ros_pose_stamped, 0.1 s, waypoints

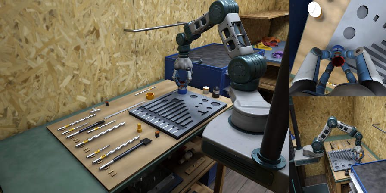R 552 -229 97, 0 0 -100, 26 96 0, 35, tips 0 -26 157, 28 0 157, 0 28 157, -26 0 157. Base. Camera -178 757 567, 67 -62 -42, -69 -73 -3
pose: {position: {x: 0.5518, y: -0.2290, z: 0.0971}, orientation: {x: -0.133, y: -0.991, z: 0.001, w: 0.001}}
gripper: {position: 0.0349}
thumb: {thumb_x: 0.0000, thumb_y: -0.0258, thumb_z: 0.1568}
index: {index_x: 0.0278, index_y: 0.0000, index_z: 0.1572}
middle: {middle_x: 0.0000, middle_y: 0.0281, middle_z: 0.1571}
ring: {ring_x: -0.0264, ring_y: 0.0000, ring_z: 0.1567}
base: {forward: 0.0000, left: 0.0000, turn_left: 0.000}

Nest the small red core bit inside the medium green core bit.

pose: {position: {x: 0.5518, y: -0.2289, z: 0.0978}, orientation: {x: -0.133, y: -0.991, z: 0.001, w: 0.001}}
gripper: {position: 0.0428}
thumb: {thumb_x: 0.0000, thumb_y: -0.0298, thumb_z: 0.1567}
index: {index_x: 0.0312, index_y: 0.0000, index_z: 0.1572}
middle: {middle_x: 0.0000, middle_y: 0.0315, middle_z: 0.1571}
ring: {ring_x: -0.0303, ring_y: 0.0000, ring_z: 0.1567}
base: {forward: 0.0001, left: 0.0000, turn_left: 0.000}
